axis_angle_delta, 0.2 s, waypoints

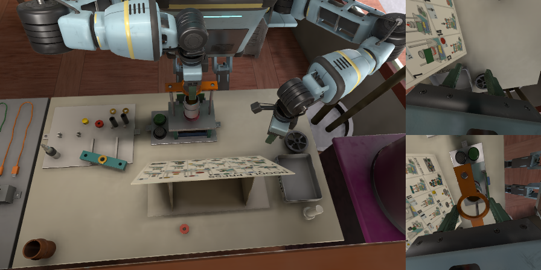R 341 -77 254, 0 0 -100, -100 -1 0, 67. L 459 183 143, 0 0 -100, -91 42 0, 54. Base. Camera 808 -98 866, -44 6 -90, 7 100 4

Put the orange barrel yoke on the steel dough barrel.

right position: 0.0 0.0 -0.5; rotation: 0.97 0.15 -0.18 0.1; gripper: 5.7
base: 0.0 0.0 0.0
